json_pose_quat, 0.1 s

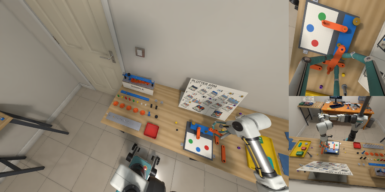R 595 -390 920, 0 1 -100, 100 -9 0, 32, tips 0 -18 201, 21 11 199, -22 11 199. Base. Camera 234 22 1684, 44 24 -87, 47 -88 -1
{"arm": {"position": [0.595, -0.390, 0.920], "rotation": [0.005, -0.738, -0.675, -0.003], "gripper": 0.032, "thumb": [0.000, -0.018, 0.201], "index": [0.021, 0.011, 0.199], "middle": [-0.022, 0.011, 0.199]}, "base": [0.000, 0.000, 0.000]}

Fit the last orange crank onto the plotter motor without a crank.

{"arm": {"position": [0.597, -0.398, 0.918], "rotation": [0.000, -0.755, -0.656, -0.002], "gripper": 0.017, "thumb": [0.000, -0.005, 0.198], "index": [0.023, 0.002, 0.198], "middle": [-0.021, 0.001, 0.198]}}
